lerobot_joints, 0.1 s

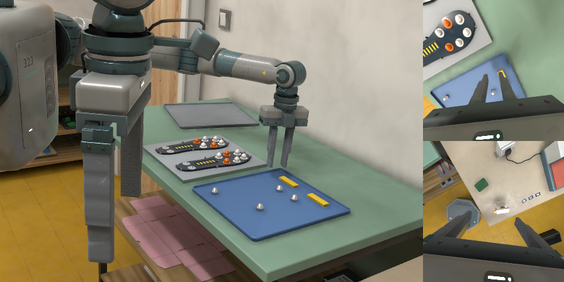R joints 4 125 3 123 -56 78 -152, 393 -455 321, 0 0 -100, 0 -100 0, 128. L joints 74 47 -75 85 -100 93 -38, 664 360 59, -2 -1 -100, 96 27 -2, 31. Torso joints 722. Base. Camera 503 -921 595, -2 93 -36, 100 5 7
{"right_j1.pos": 4.3, "right_j2.pos": 124.8, "right_j3.pos": 2.8, "right_j4.pos": 122.7, "right_j5.pos": -56.4, "right_j6.pos": 77.7, "right_j7.pos": -151.5, "right_grip.pos": 100, "left_j1.pos": 74.4, "left_j2.pos": 47.4, "left_j3.pos": -74.8, "left_j4.pos": 85.1, "left_j5.pos": -100.1, "left_j6.pos": 93.0, "left_j7.pos": -38.5, "left_grip.pos": 24, "t1.pos": 721.6, "forward.pos": 0.0, "left.pos": 0.0, "turn_left.pos": 0.0}

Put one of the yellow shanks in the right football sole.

{"right_j1.pos": 4.4, "right_j2.pos": 124.8, "right_j3.pos": 2.7, "right_j4.pos": 122.7, "right_j5.pos": -56.4, "right_j6.pos": 77.7, "right_j7.pos": -151.5, "right_grip.pos": 100, "left_j1.pos": 74.0, "left_j2.pos": 41.7, "left_j3.pos": -74.5, "left_j4.pos": 77.0, "left_j5.pos": -102.7, "left_j6.pos": 91.8, "left_j7.pos": -22.1, "left_grip.pos": 24, "t1.pos": 721.7, "forward.pos": -0.1, "left.pos": 0.1, "turn_left.pos": 0.0}
